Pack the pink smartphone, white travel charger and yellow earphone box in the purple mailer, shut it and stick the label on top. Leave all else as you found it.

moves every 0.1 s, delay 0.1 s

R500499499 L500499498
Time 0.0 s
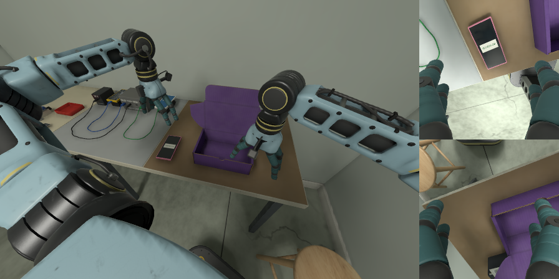C545 R536585313500600500417500556112t519434631i519566631m481566631r481434631e589539258 L454575360500600500583500444112t519566631i519434631m481434631r481566631e402532305

hold
L498501499500499500500
L495505499500496500500
R501500498 L491509500500494499500
L488514500499491499500e494510496
L486519500499490499500e493514496
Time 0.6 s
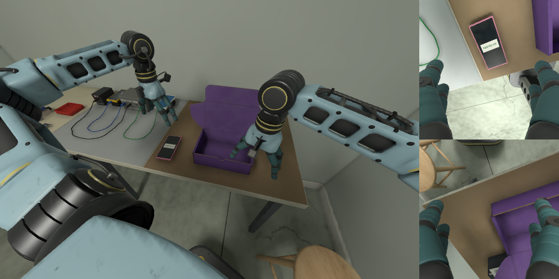C545 R536585313500600500417500556112t519434631i519566631m481566631r481434631e589539258 L453577360500600500585500447112t519566631i519434631m481434631r481566631e402533304

L487524500498488499500e493518497
L488528500498488498500e494520498
L492532499497487498500e495523500
L496534498497488499500e496524501
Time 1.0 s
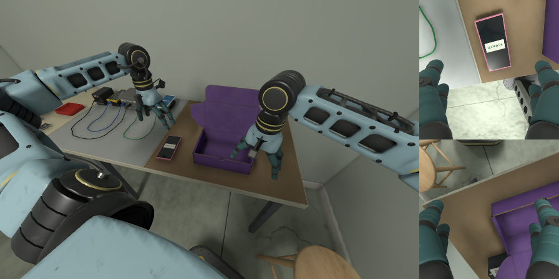C545 R536585313500600500417500556112t519434631i519566631m481566631r481434631e589539258 L448584361503600498591497458112t519566631i519434631m481434631r481566631e399538302

L501535498497489500500e498524504
L505536497497490500500e501522507
L508534497497492501500e503520509
Re500501501 L510531497498493502500e505517509
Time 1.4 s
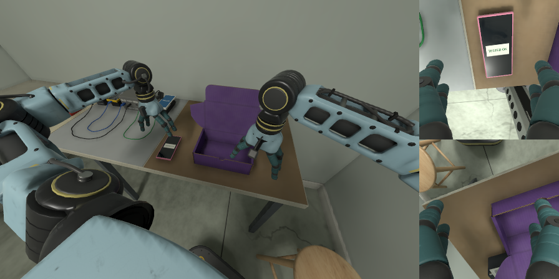C545 R536585313500600500417500556112t519434631i519566631m481566631r481434631e589539258 L448596361505600494596494471112t519566631i519434631m481434631r481566631e398545303

L512528498499495502500e506513511
L512523498499495503500e507509510
L510520498500496503500e507507510
L508516499501497503500
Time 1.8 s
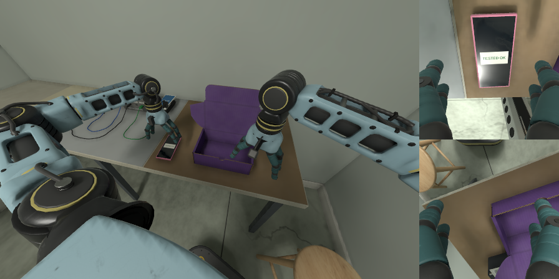C545 R536585313500600500417500556112t519434631i519566631m481566631r481434631e589539258 L451606360503600492597496478112t519566631i519434631m481434631r481566631e400550306

L507512499501498503500
L505508499
L503505499501499502500
hold
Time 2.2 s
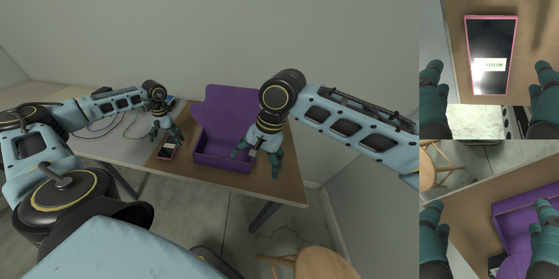C545 R536584313500600500417500556112t519434631i519566631m481566631r481434631e589539258 L454611360500600493598499481112t519566631i519434631m481434631r481566631e402551308

hold
L500499499500500500500
hold
hold
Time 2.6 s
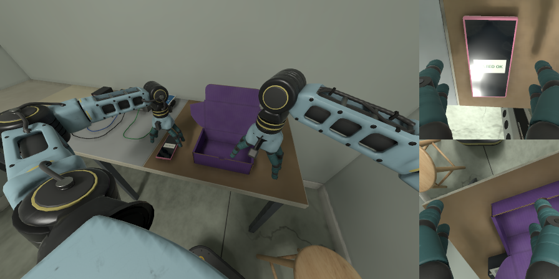C545 R536584313500600500417500556112t519434631i519566631m481566631r481434631e589539258 L454611360499600493598500482112t519566631i519434631m481434631r481566631e402551309

hold
hold
hold
L501498497
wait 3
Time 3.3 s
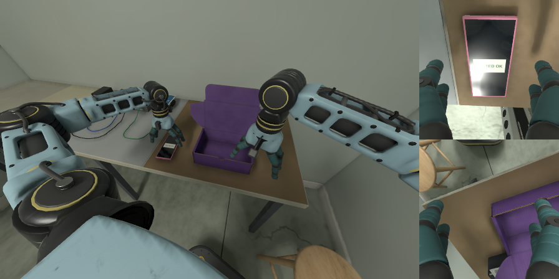C545 R536584313500600500417500556112t519434631i519566631m481566631r481434631e589539258 L454611360499600493598500482112t519566631i519434631m481434631r481566631e402551308

L500505499t500497500i500504500m500504500r500496500
L500511499t500490501i500509501m500509501r500491501
L500518499500501500500t500492503i500513504m500513504r500487504
L500520499t500497500i500503500m500503500r500497500
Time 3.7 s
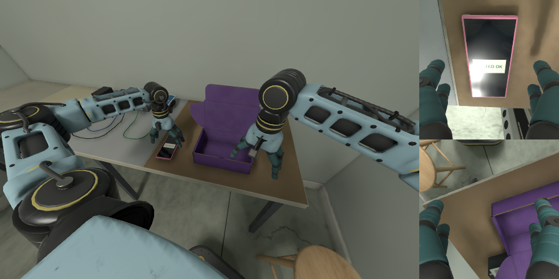C545 R536584313500600500417500556112t519434631i519566631m481566631r481434631e589539258 L454613360499600493598500482109t519562631i519437631m481437631r481563631e402551309

L500518499t500498499i500502499m500502499r500498499
L500513499t500500498i500499498m500499498r500501498
L500507499t500498499i500501499m500501499r500499499
Lt500497499i500503499m500503499r500497499
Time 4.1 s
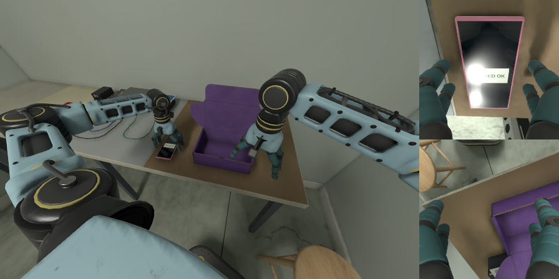C545 R536584313500600500417500556112t519434631i519566631m481566631r481434631e589539258 L454619360499600493598500481098t519557632i519443632m481443632r481557632e403552309

Lt500491501i500513502m500513502r500487502
Lt500479501i500532500m500532500r500468500
Lt500495501i500507501m500507501r500493501
Lt500506499i500492498m500492498r500508498
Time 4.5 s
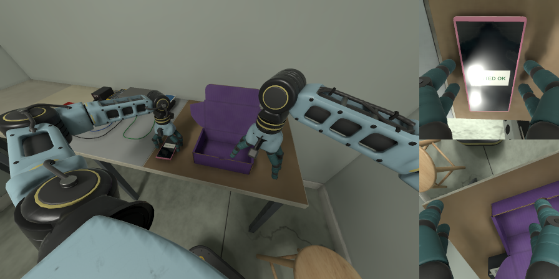C545 R536584313500600500417500556112t519434631i519566631m481566631r481434631e589539258 L454620360499600493598500481078t519548632i519454633m481454633r481546633e403552309

Lt500512498i500485497m500485497r500513497
Lt500508499r500511498
Lt500499499i500500499m500500499r500500499
Lt500494500i500505500m500505500r500495500
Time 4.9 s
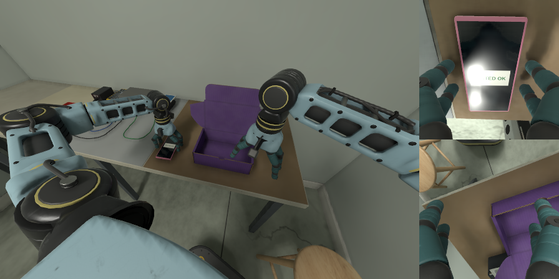C545 R536584313500600500417500556112t519434631i519566631m481566631r481434631e589539258 L454620360499600493598500481091t519554631i519447631m481447631r481553631e403552309

Li500507500m500507500
Lt500494500i500506500m500506500r500494500
Lt500494500i500506500m500506500r500494500
Lt500494500i500506500m500506500r500494500
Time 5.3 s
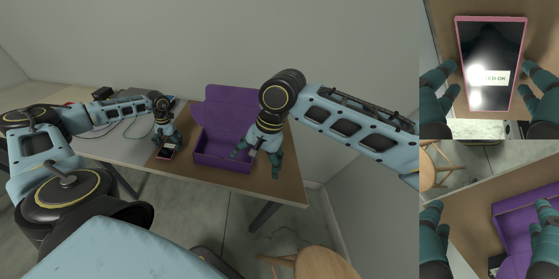C545 R536584313500600500417500556112t519434631i519566631m481566631r481434631e589539258 L454620360499600493598500481080t519548631i519452631m481452631r481549631e403552309

Lt500494500i500506500m500506500r500494500
Lt500494500i500506500m500506500r500494500
Lt500500501i500501500m500506500r500494500
Lt500498500i500504500m500504500r500497500
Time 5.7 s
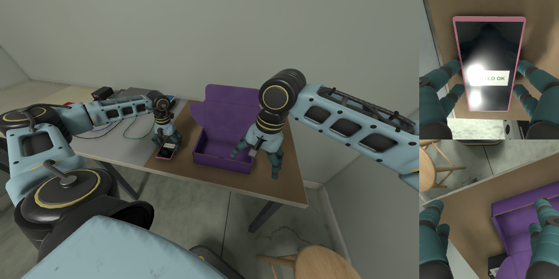C545 R536584313500600500417500556112t519434631i519566631m481566631r481434631e589539258 L454620360499600493598500481068t519542631i519458631m481458631r481542631e403552309

Lt500492500i500513500m500512500r500489500
Lt500486499i500521499m500520499r500481499
Lt500485499i500523498m500523498r500478498
R502499500501498500500 L500494499
R505500503501496500500 L501488499
R513500509501491500500 L504478497500497500500t500485498m500521497
R521500515502486499500 L509470494500493500500i500522497m500518497
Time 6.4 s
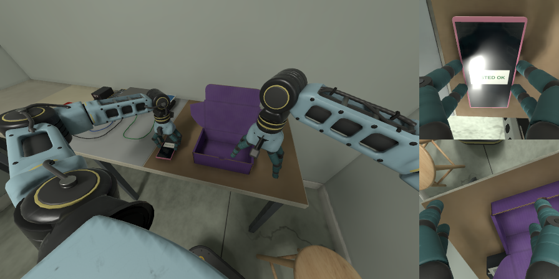C545 R537584313500600500415500553112t519434631i519566631m481566631r481434631e589539258 L454618360499600493598500481066t519541631i519459631m481466631r481535631e403552309

R529501521503480499500 L519463490500486500500i500524497m500510499r500490499
R534501525503475498500 L529457485499479500500t500486499i500522497
R538501528503472498500 L539456481498472500500
R541501530504471497500 L545459480498468500500
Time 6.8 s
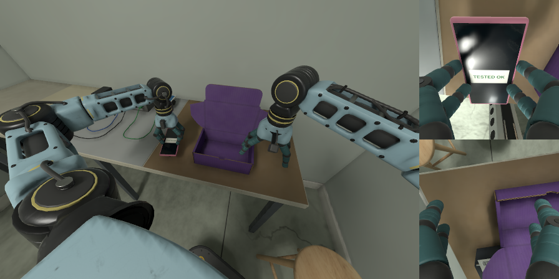C545 R546585321501600503405500532112t519434631i519566631m481566631r481434631e590540257 L461606357500600492600500498066t519541631i519459631m481467631r481533631e403551310

R543501531504470497500 L549466480499465501500
R544502532504469496500 L552474481499463501500
R544502532504468495500e491500505 L555482483500462501500
R544502531505467495500e491498504 L556490486501461501500
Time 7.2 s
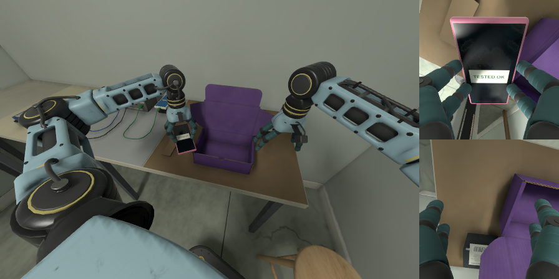C545 R560585332502600507400502498112t519434631i519566631m481566631r481434631e589542258 L477595351502600492593501537066t519541631i519459631m481467631r481533631e409552316

R545501530506467494500 L557495489501461501500e538502527
R546501529507467494500 L558498491501461501500
R545501527508468493500 L558500492501461500500
R544502525508469493500 L557502493501462500500
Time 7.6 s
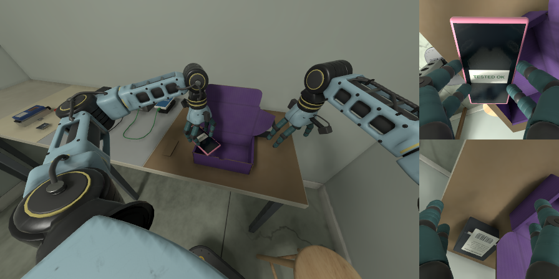C545 R575586343504599513408509461112t519434631i519566631m481566631r481434631e586541260 L496594348504600494567502574066t519541631i519459631m481467631r481533631e421553325

R538502521508473492500 L551503495501466499500
R532502517507477493500 L543502496501471499500
R524501512505483494500 L532501497501478499500
R516500508504488496500 L522501498501484499500
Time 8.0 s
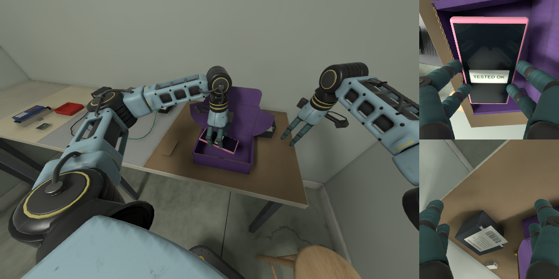C545 R587587350505597522425519436112t519434631i519566631m481566631r481434631e583543261 L512595347506600497534501594066t519541631i519459631m481467631r481533631e434554331

R509499503 L512500499
L506500498500496499500
R501499499501499499500 L502499498
hold
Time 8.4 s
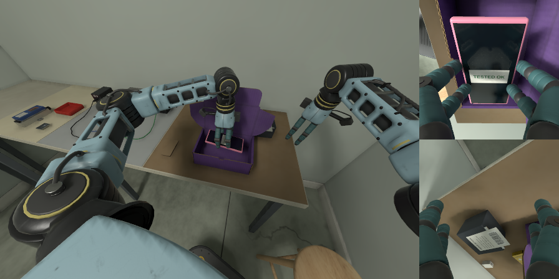C545 R591587352506597525431522431112t519434631i519566631m481566631r481434631e581543262 L517595346507600498524500597066t519541631i519459631m481467631r481533631e439554332

hold
hold
hold
L500504501500500498500
L499511503500500495500
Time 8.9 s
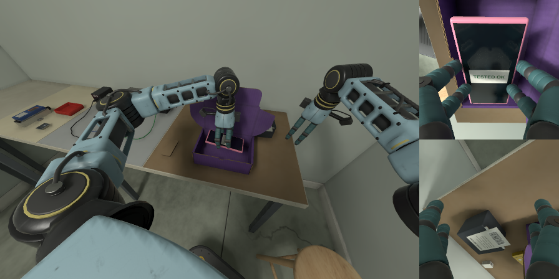C545 R591587353506597525431523431112t519434631i519566631m481566631r481434631e581543262 L517595346507600498524500597066t519541631i519459631m481467631r481533631e439555332

L499523506499500491500
L499533508498500488500
L499541507498500489500
L499543505499500492500
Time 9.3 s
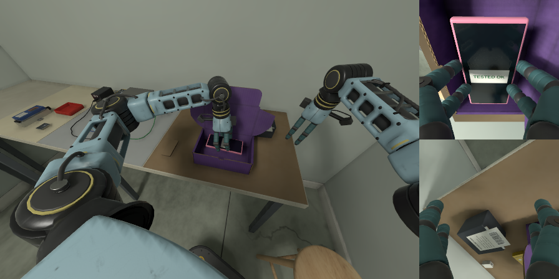C545 R591587353506597525431523431112t519434631i519566631m481566631r481434631e581543262 L517604349517598496524500597066t519541631i519459631m481467631r481533631e435557331

L500539502
L500532500
L500522499
L500514498
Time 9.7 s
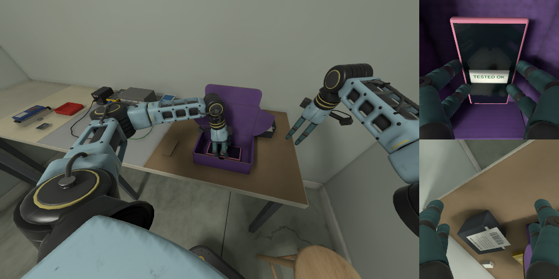C545 R591587353506597525431523431112t519434631i519566631m481566631r481434631e581543262 L517616350522597495524499597066t519541631i519459631m481467631r481533631e432562329

L500507498
hold
L500500499
hold
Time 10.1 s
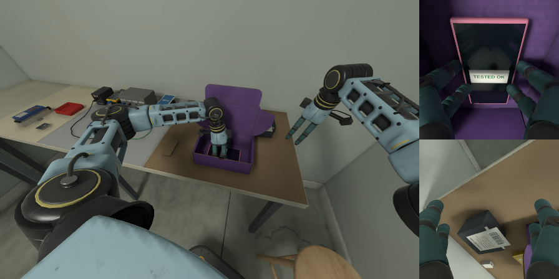C545 R591587353506597525431523431112t519434631i519566631m481566631r481434631e581543262 L517619350522597496524499597066t519541631i519459631m481467631r481533631e432563329

hold
Rt500512500i500488500m500488500r500512500 L500498499t500493500i500511499m500505499r500495499
R500499496 L500496499t500499500i500499500m500499500r500499500
R501499495500500501500t500511500i500489500m500489500r500511500 L500493499t500502500i500498500m500498500r500502500
Rt500510499i500490499m500490499r500510499 L500488498t500504500i500496500m500496500r500505500
R502499494t500511500i500490500m500490500r500510500 L500477497t500511500i500491500m500484500r500516500
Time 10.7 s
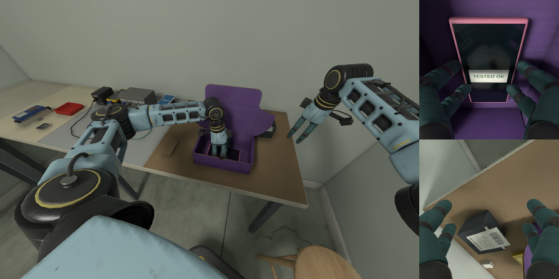C545 R591587352506597525431523431093t519446631i519555632m481555632r481445632e582543262 L517619350522597496524499597070t519542631i519456631m481466631r481533631e432563329

R503499493499499501500t500511500i500489500m500489500r500511500 L499464495t500507500i500493500r500515500
R505498488499499502500t500512500i500489500m500489500r500511500 L498451491i500496500
R507497484498499504500t500512500i500489500m500489500r500511500 L495442488500501500500e496481501
R511496477498498505500t500512500i500489500m500489500r500511500 L484439489501506500500e489478498
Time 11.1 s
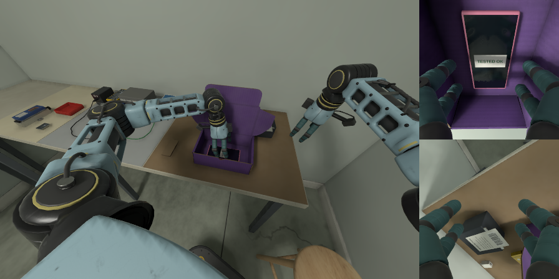C545 R592587351505597524432521430069t519459631i519544631m481544631r481456631e584543261 L517609349522597496524499597084t519550631i519450631m481452631r481547631e431560329

R515495471498498506500t500512500i500489500m500489500r500511500 L472439493503511501500
R518494465498497508500t500512500i500488500m500488500r500512500 L459440500505516501500
R519493461497497509500t500506500i500488500m500488500r500512500 L451442505506519501500
R520493457497496510500t500506500i500494500m500494500r500506500e535502469 L446445511507522501500
